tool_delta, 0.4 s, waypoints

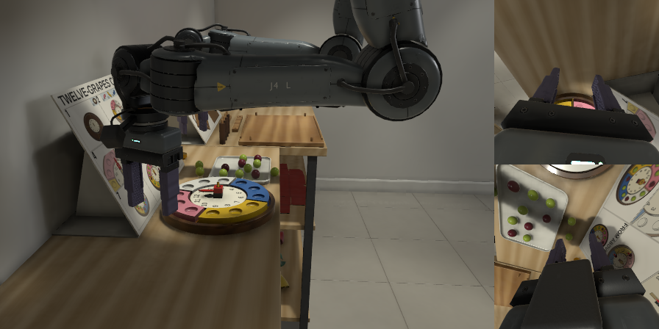R -138 268 1060, 0 100 -1, -86 0 -51, 44. L -152 280 624, 0 100 0, -88 -1 47, 59. Base. Camera 403, 0 33 94, 100 0 0

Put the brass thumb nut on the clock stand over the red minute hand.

R411483499500499551500 L500500500 B500500500
